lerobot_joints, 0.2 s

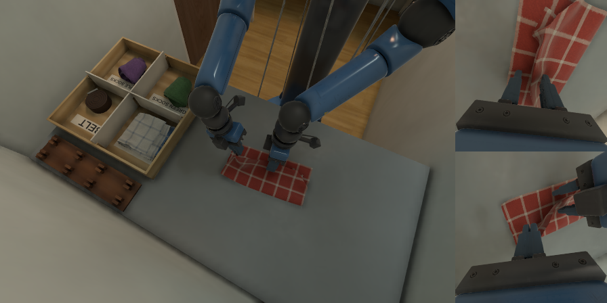R joints -12 4 76 22 -79 3, 430 -57 84, -5 37 -93, -7 93 37, 2. L joints -31 -2 75 -7 -62 -43, 396 52 30, 21 0 -98, 95 23 20, 36. Torso joints 838. Base. Camera 664 74 731, -30 -22 -93, -50 86 -4
{"right_j1.pos": -12.0, "right_j2.pos": 3.9, "right_j3.pos": 76.1, "right_j4.pos": 22.1, "right_j5.pos": -78.9, "right_j6.pos": 3.2, "right_grip.pos": 2, "left_j1.pos": -31.2, "left_j2.pos": -2.3, "left_j3.pos": 75.0, "left_j4.pos": -6.8, "left_j5.pos": -62.3, "left_j6.pos": -42.9, "left_grip.pos": 38, "t1.pos": 838.3, "forward.pos": 0.0, "left.pos": 0.0, "turn_left.pos": 0.0}

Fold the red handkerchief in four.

{"right_j1.pos": -12.0, "right_j2.pos": 3.9, "right_j3.pos": 76.1, "right_j4.pos": 22.2, "right_j5.pos": -78.9, "right_j6.pos": 3.2, "right_grip.pos": 0, "left_j1.pos": -31.0, "left_j2.pos": -2.1, "left_j3.pos": 74.8, "left_j4.pos": -6.5, "left_j5.pos": -62.5, "left_j6.pos": -43.0, "left_grip.pos": 28, "t1.pos": 838.3, "forward.pos": 0.0, "left.pos": 0.1, "turn_left.pos": 0.0}
